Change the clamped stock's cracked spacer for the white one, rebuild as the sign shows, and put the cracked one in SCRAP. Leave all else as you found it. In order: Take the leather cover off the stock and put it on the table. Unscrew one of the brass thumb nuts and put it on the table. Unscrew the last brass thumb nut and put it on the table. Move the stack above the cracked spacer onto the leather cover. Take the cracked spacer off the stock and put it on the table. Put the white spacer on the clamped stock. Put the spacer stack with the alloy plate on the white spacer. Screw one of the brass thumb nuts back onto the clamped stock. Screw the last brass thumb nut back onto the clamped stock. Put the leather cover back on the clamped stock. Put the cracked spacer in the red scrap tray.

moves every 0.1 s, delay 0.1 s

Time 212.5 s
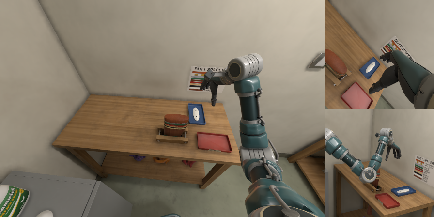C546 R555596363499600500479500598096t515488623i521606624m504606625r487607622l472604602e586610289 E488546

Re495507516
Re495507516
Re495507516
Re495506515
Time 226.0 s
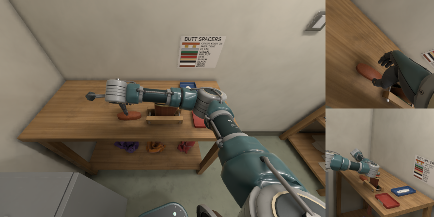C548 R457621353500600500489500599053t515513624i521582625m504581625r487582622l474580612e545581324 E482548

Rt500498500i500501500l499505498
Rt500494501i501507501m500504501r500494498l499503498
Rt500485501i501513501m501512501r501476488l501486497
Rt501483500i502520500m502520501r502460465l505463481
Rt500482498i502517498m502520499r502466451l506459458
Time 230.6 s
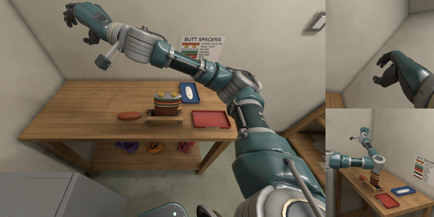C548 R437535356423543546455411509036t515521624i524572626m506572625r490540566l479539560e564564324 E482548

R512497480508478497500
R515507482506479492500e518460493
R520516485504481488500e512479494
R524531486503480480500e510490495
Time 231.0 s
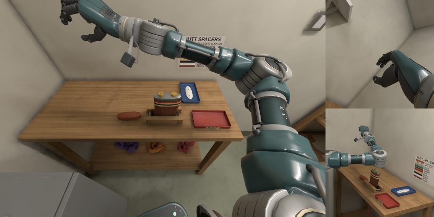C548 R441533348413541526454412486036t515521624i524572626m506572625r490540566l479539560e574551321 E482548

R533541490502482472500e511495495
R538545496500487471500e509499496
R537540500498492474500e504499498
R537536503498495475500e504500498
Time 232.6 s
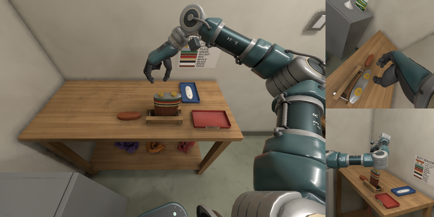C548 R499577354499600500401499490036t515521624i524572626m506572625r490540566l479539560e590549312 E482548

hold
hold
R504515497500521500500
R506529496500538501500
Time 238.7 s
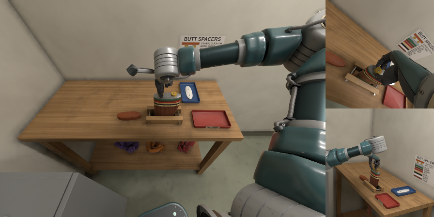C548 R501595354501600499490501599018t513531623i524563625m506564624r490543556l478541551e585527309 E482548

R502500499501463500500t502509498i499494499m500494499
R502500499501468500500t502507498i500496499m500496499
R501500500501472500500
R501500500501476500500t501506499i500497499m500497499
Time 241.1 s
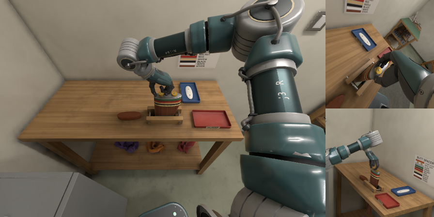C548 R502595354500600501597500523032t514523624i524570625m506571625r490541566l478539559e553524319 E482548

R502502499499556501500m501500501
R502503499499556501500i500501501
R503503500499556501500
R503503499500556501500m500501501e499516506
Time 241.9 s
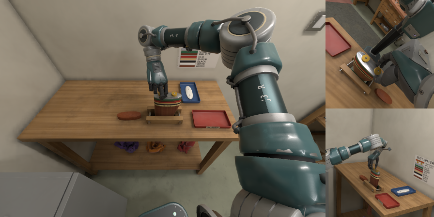C548 R502594354501600500516500401032t515523625i524569626m507571626r490541566l478539559e552530322 E482548

R503500500501556502500i500501499
R503499499501556502500i500499499
R503500499501555502500e544506486
R502500500500554502500
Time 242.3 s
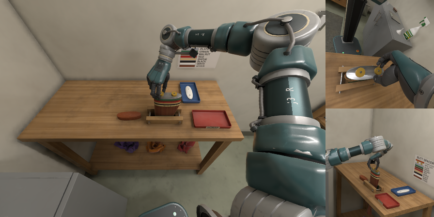C548 R502595353501600500439501421036t514522625i524572625m507573626r490541566l478539559e570529317 E482548

R503500500500552502500t505503499m499494499e536505483
R504501499501548502500t506503499m498492498e530503483
R504500501502542502500m498489498e522501486
R504500501501537502500t500502500i500498500m499494498e513498490
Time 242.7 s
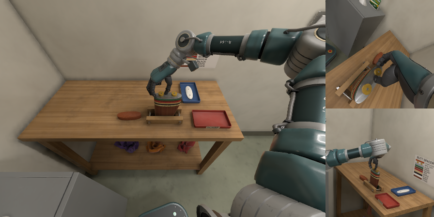C548 R501595353501600499401501484037t515523624i524571625m507579627r490541566l478539559e588530309 E482548

R503501500501532501500t499503500i500496500m500496498e505491492
R501500498501526501500i500496500
R500500498501515501500t500502500i500495500
R500500498501506501500t500502500i500495500
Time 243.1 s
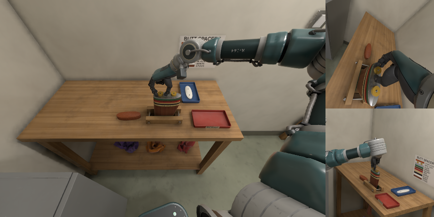C548 R501595354500600500405501531030t515526624i524568625m506575625r490541566l478539559e593527303 E482548

Rt500502500
R502500499t500503500
R502500499500498500500t500501500m500499500
R502500499500489499500t501506499i499497499m500496499r500500498l501500499
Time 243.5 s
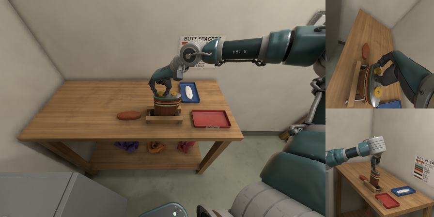C548 R501595354500600500407500536027t515527624i524563625m506575625r490541566l478539559e593525302 E482548

R501501500500478499500r500500497l501501497
R502501500500471499500t500504499m500498500
R502501500500466500500t499505499i500496499m500498500r500500497
R502502499500460499500t499503499m500499500r500500497l500500498
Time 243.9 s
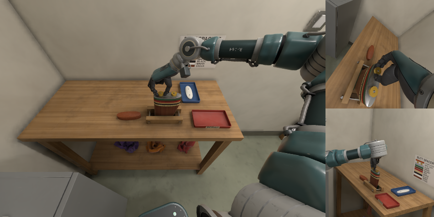C548 R501595354501600500400501509024t516529624i523564625m506572624r490541563l479540557e592531306 E482548

R502502499501455499500t499504499l500500498
R501502499501451499500t500505499i499494499m500499500r500500497l500500498
R501503499500447499500t500506499l500501498
R501503499500445499500t500508498i499493498m500498499r500501497l500501498e443505526
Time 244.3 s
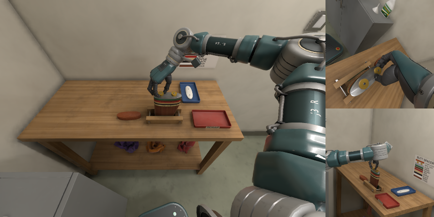C548 R501595354500600501420500439023t515529624i524564625m506571624r490541560l479540554e578539317 E482548

R502503499501444499500t501509498i499492498l500501498
R502504498501444498500t501511497m500497499l500501498
R502504498501444498500m500498500r499501498
R502504499502444498500t501512497i499492498m500497500e449494508
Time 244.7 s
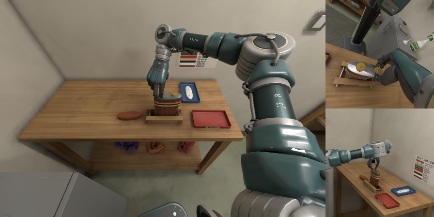C548 R501595354499600500480500402021t515529624i524563625m506569623r490542557l478541552e563539323 E482548

R502504499502444498500r499501499e453481501
R502504499502443498500t500513497i499491498e460479498
R502504499502443498500e469479495
R502504499502444499500e480483495
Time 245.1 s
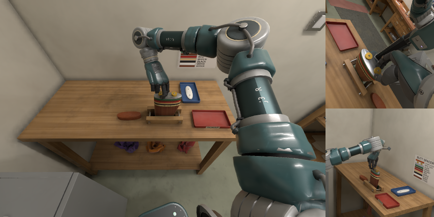C548 R502594354499600500558500418020t515530624i524563625m506566623r490542556l478542551e549532323 E482548

R502504499502444499500e491488496
R502504499502443499500e500490496
R501503499502443500500e508489495
R501503499501443500500
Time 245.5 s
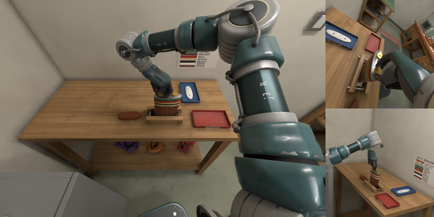C548 R502594354500600500599500486019t515531624i524563626m506566623r490542556l478542551e548524320 E482548

R501503499501443499500
R501502499502443500500t502510497
R501502499502443500500
R501501499501443500500i498488496
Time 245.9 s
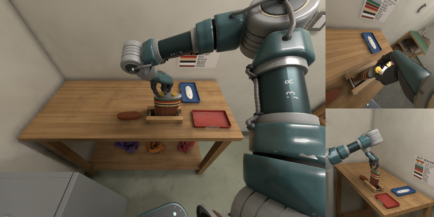C548 R502595354501600500578500563018t513532624i525564626m506566623r490542556l478542551e560520317 E482548

R501501499501444500500
R501500499502445501500
R501500498502447500500t505511497
R501500498502452500500
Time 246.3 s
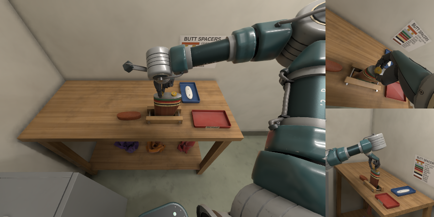C548 R502595354501600499508500600018t513531624i525563626m506566623r490542556l478542551e580525311 E482548

R501500499501458500500t505509498i498490497
R501500499501463500500t505508498i498491497m500501500e515510493
R501500499501468500500t504504499i498493498m500503501
R501500499501472500500t503504499
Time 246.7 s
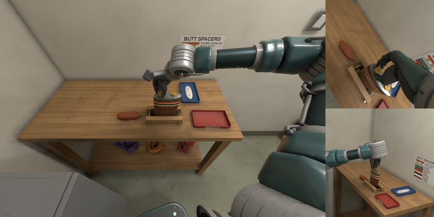C548 R501595354501600500447501585019t514530624i524563626m506566623r490542556l478542551e593531305 E482548

R502500500501476500500t502503500i499495499l500500501
R502500500501485501500t500502500i501500500m500499500l500500501
R502500500500494500500t499501499i501502500m500498499l500500499
Rt498500499i500503500m500500499l500500499
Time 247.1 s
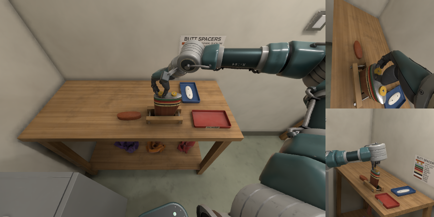C548 R501595354500600500421500562021t516528625i524561625m506568624r489542556l478542552e597535304 E482548

R502500499500502500500t498499499i500504500m500502499
R502500499500511501500t499498500i500504500m500503500
R502500498500520501500t500497500i500505500m500504500
R501500498500526500500t500496500i500505500m500502501r500499502l501500501e484486508
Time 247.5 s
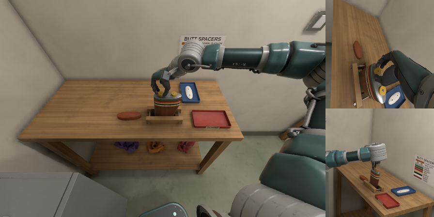C548 R501595354500600500428500570026t514527624i524566625m506569623r489543556l477542551e596534304 E482548

R501501498499530500500i500504500r501497503l502497503
R500501498499535501500m500499501r500498506l501499504
R500501499499540501500m500499501r500499504l501498504
R500501499499545501500r500500503l500499505e456481520
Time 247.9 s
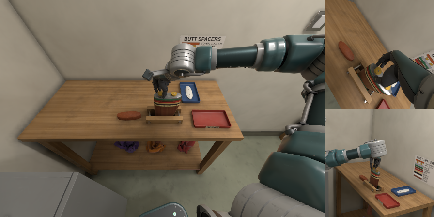C548 R501595354500600500461500592032t514523624i524571625m506571624r490540559l479540553e592529306 E482548

R500502499499550501500t501499501r500500502l500499504
R501501499499553500500r500500502l500500503
R501502499499555500500r500500502e441490520
R502502499499556501500r500500502l501500501
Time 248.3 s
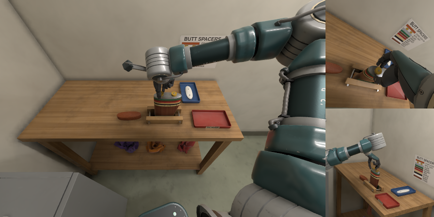C548 R502595354500600500531500595033t515522624i524571625m506570625r490540563l478539558e575522313 E482548

R502502499498556501500r500500502
R502502499498556501500e452507513
R501502499498556501500
R501501499499556501500
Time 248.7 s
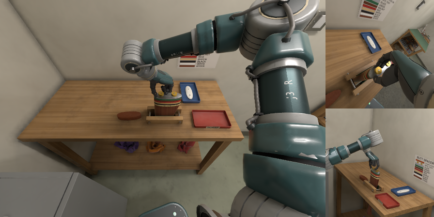C548 R502595354500600501591500542033t515522625i524571625m506570625r490540565l479539559e556522318 E482548

R502502499499556501500i499500500
R503502499499556501500e475517509
R503502499499556501500m500501500
R502502499499556501500
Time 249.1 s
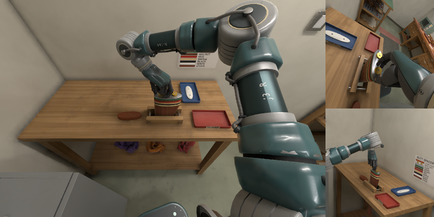C548 R502594354500600501593500462033t515522625i524570625m506570625r490540566l479539559e547527321 E482548

R503502499499556501500
R503502499500556501500
R503502499500556501500e515508501
R502502499500556502500i500502500
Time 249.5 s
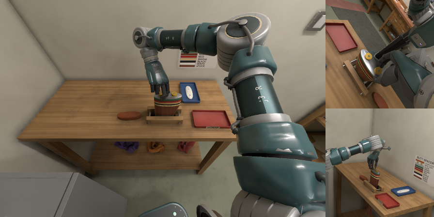C548 R502594353501600500526500403033t515522625i523569625m506571625r490540566l479539559e553532322 E482548

R502501499500556502500
R503500499500555502500
R503499499501555502500e537494487
R502499499501555502500i500499500e539496484
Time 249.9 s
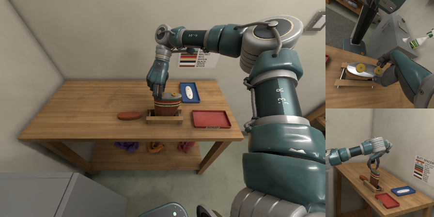C548 R502595353501600500448500415034t515522625i523571625m506572625r490540566l479539559e571530317 E482548

R502499500501555502500m500498500e540502483
R503500500501552502500m500498500e536507484
R502500499501547502500e528503484
R501500499501541502500e519499487
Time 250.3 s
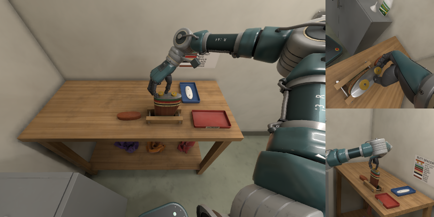C548 R502595354501600500405501468034t515522625i523571625m506571625r490540566l479539559e585531311 E482548

R501499498500536502500t500504500i500498501m500497500e512497490
R501500498500531502500t500506500i500496501m500495500
R501500498500526501500t500506500i500495500m500495500
R501499498500516501500t500506500i500494500m500495500
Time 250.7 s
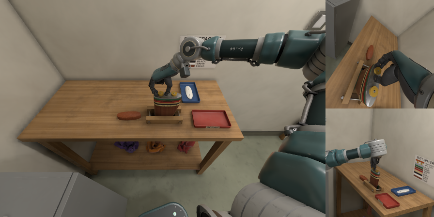C548 R501595354500600500404500527026t515526625i523568626m506567625r490540566l479539559e593526303 E482548

Rt500504499i500497499m500499499
R501501499t501508498i500496499m500497499r500500499l500501499
Rt501513496i500495498m500496498r500500497l500500497
Rt501514496i499494498m500495498l501500497
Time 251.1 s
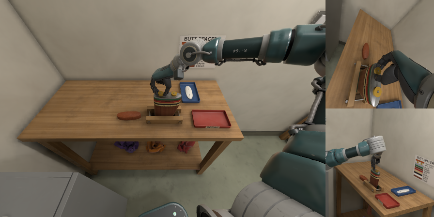C548 R501595354500600500407500536020t515529625i524564625m506564625r490540565l479539559e593525302 E482548

R501500499t501515496i499493498m500495498r500500497l501500497
R501500499500494500500r500500497l501501497
R501501500501484499500
R501501500501474499500r500500497l500500498
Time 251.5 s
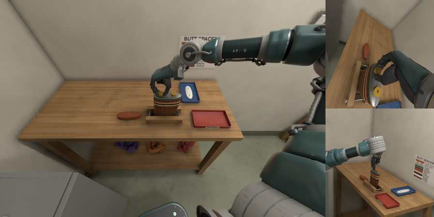C548 R501595354500600500405500530018t515530624i524563625m506563624r490540561l479540555e593528304 E482548

R501501500500468499500r500501497l500500498
R502502500500463499500
R501502499500458499500
R501502499500453499500r500501498l500501499
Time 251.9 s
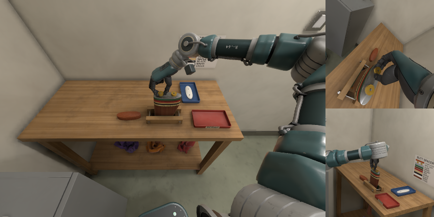C548 R501595354501600501401501489018t516530624i524563625m506563624r490541558l479540553e590534309 E482548

R501503499500448499500
R501503498500445499500
R501503498500444499500t500513496i499492498r499501499l500501499
R502503498500443498500e441504520
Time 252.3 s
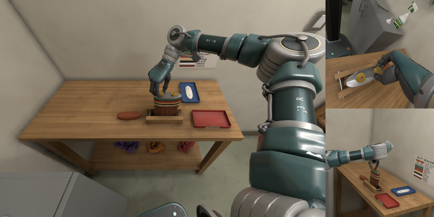C548 R501594354500600501442501419018t516530624i524564625m506563624r490541557l478541552e571539320 E482548

R502503498500443498500
R502504498500443498500e447498510
R502504498500443498500e451488504
R502503498501443498500e457482500
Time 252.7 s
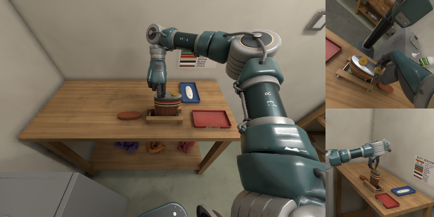C548 R502595354499600500520501402018t516530624i524563625m506562624r490542556l478542551e553536324 E482548

R502503498501443499500e465479496
R502503499501444499500
R502503499501444498500e484487496
R502503499501443498500
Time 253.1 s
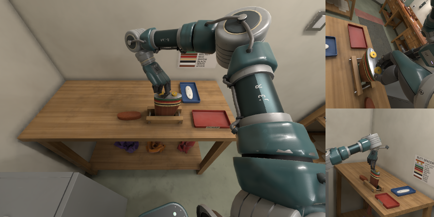C548 R502594354499600501579501439018t516530624i524563625m506562624r490542556l478542551e547528322 E482548

R501502499501443499500
R501502499501443499500
R501502499501443499500e516490494
R501501499501443499500
